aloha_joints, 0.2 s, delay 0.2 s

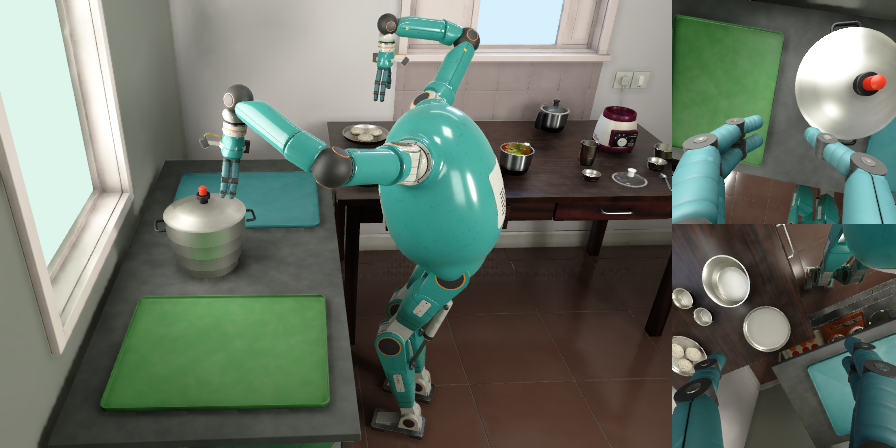R joints 74 134 -26 127 -43 98 122, 245 -365 331, 0 0 -100, 0 100 0, 126, tips 0 -75 146, 12 74 147, -12 74 147. L joints 109 99 -68 94 -83 105 -42, 457 477 311, 13 15 -98, 46 -88 -7, 45, tips 0 32 145, 12 -31 146, -12 -31 147. Torso joints 444. Base. Camera -225 1762 1046, 25 -83 -51, -95 -30 2
[1.894, 1.735, -1.179, 1.641, -1.443, 1.825, -0.742, 0.36, 0.000, 0.032, 0.145, 0.012, -0.031, 0.146, -0.012, -0.031, 0.147, 1.294, 2.331, -0.459, 2.220, -0.745, 1.717, 2.128, 1.00, 0.000, -0.075, 0.146, 0.012, 0.074, 0.147, -0.012, 0.074, 0.147, 0.444, 0.000, 0.000, 0.000]

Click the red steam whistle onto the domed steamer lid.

done
